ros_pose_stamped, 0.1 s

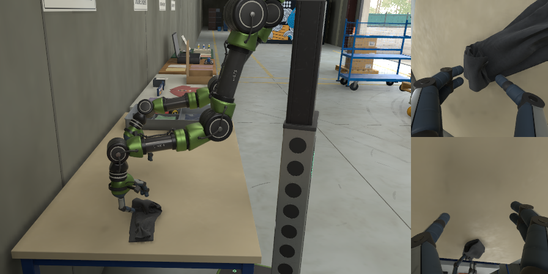R 581 81 912, -16 17 -97, -72 -69 0, 110, tips 0 -64 145, 12 63 147, -12 63 147. L 418 379 886, -21 -55 -81, 27 76 -59, 57, tips 0 38 146, 12 -36 147, -12 -36 147. Base. Camera -188 1463 1556, 29 -90 -32, -95 -31 2
right_pose: {position: {x: 0.5812, y: 0.0810, z: 0.9117}, orientation: {x: -0.913, y: 0.391, z: 0.110, w: 0.045}}
right_gripper: {position: 0.1095}
right_thumb: {thumb_x: 0.0000, thumb_y: -0.0638, thumb_z: 0.1455}
right_index: {index_x: 0.0115, index_y: 0.0628, index_z: 0.1466}
right_middle: {middle_x: -0.0115, middle_y: 0.0628, middle_z: 0.1468}
left_pose: {position: {x: 0.4175, y: 0.3794, z: 0.8857}, orientation: {x: -0.165, y: -0.936, z: 0.306, w: 0.056}}
left_gripper: {position: 0.0569}
left_thumb: {thumb_x: 0.0000, thumb_y: 0.0378, thumb_z: 0.1456}
left_index: {index_x: 0.0115, index_y: -0.0363, index_z: 0.1466}
left_middle: {middle_x: -0.0115, middle_y: -0.0362, middle_z: 0.1465}
base: {forward: 0.0000, left: 0.0000, turn_left: 0.000}

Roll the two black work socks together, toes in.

right_pose: {position: {x: 0.5813, y: 0.0811, z: 0.9118}, orientation: {x: -0.913, y: 0.391, z: 0.109, w: 0.045}}
right_gripper: {position: 0.1100}
right_thumb: {thumb_x: 0.0000, thumb_y: -0.0645, thumb_z: 0.1453}
right_index: {index_x: 0.0115, index_y: 0.0632, index_z: 0.1466}
right_middle: {middle_x: -0.0115, middle_y: 0.0632, middle_z: 0.1467}
left_pose: {position: {x: 0.4150, y: 0.3672, z: 0.8863}, orientation: {x: -0.164, y: -0.958, z: 0.233, w: 0.042}}
left_gripper: {position: 0.0578}
left_index: {index_x: 0.0115, index_y: -0.0367, index_z: 0.1466}
left_middle: {middle_x: -0.0115, middle_y: -0.0367, middle_z: 0.1464}
base: {forward: 0.0000, left: -0.0002, turn_left: 0.000}
